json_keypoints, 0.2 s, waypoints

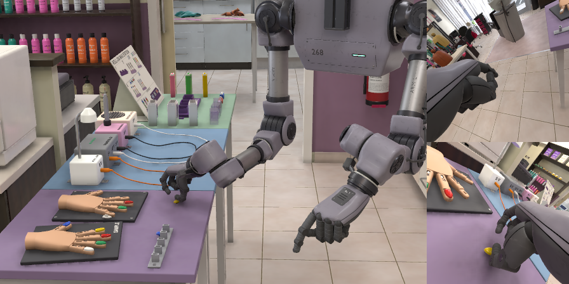R 339 -399 13, -1 -26 -97, -28 -93 25, 10, tips 16 29 108, 22 64 110, 5 43 75, -11 40 66, -27 37 59. L 598 211 125, 4 -12 -99, -91 42 -9, 0, tips 27 -83 88, 26 -110 121, 5 -41 64, -11 -37 59, -27 -37 55. Base. Camera 1717 730 739, -78 -55 -30, -57 82 -2
{"right": {"points": [341.1, -368.2, 128.7, 343.5, -385.4, 9.0, 335.1, -412.9, 16.4], "thumb": [15.6, 29.2, 108.2], "index": [22.4, 64.1, 109.6], "middle": [5.0, 43.5, 74.7], "ring": [-11.3, 39.9, 66.3], "little": [-27.0, 37.2, 59.3]}, "left": {"points": [592.5, 224.9, 243.7, 588.8, 215.2, 123.7, 606.9, 206.9, 125.5], "thumb": [26.8, -83.3, 87.7], "index": [26.5, -110.1, 121.1], "middle": [5.0, -40.6, 63.6], "ring": [-11.2, -37.5, 58.9], "little": [-26.9, -36.6, 54.8]}, "base": [0.0, 0.0, 0.000]}

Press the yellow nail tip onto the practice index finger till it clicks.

{"right": {"points": [340.9, -368.1, 128.2, 343.4, -384.9, 8.4, 334.7, -413.5, 16.2], "thumb": [15.4, 28.5, 108.9], "index": [22.4, 64.4, 109.6], "middle": [5.0, 43.5, 75.0], "ring": [-11.3, 40.0, 66.3], "little": [-27.1, 37.1, 59.3]}, "left": {"points": [592.4, 225.1, 243.7, 588.7, 215.4, 123.8, 606.8, 207.1, 125.6], "thumb": [26.9, -83.1, 87.6], "index": [26.6, -110.7, 121.3], "middle": [5.0, -40.0, 64.0], "ring": [-11.1, -37.5, 58.8], "little": [-26.7, -36.6, 54.8]}, "base": [0.1, -0.1, 0.000]}
